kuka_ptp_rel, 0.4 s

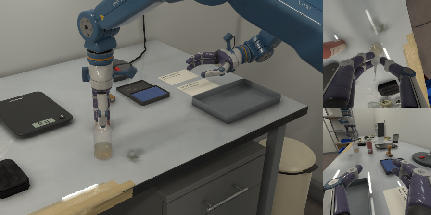R joints 103 -10 67 104 -73 -56, 658 79 848, 21 97 -14, 98 -21 0, 68, tips 0 -43 146, 12 42 146, -12 42 146. L joints 138 41 79 -35 -56 -39, 549 497 860, 0 0 -100, -87 49 0, 10, tips 0 14 145, 12 -13 146, -12 -14 146. Torso joints 632. Camera -288 1016 1404, 68 -57 -46, -63 -77 2

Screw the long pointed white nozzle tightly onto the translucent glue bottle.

R: GRIP(68.1)
L: PTP_REL {A1 -0.63, A2 -0.28, A3 -0.90, A4 0.68, A5 -0.41, A6 -47.04}
L: GRIP(0.6)
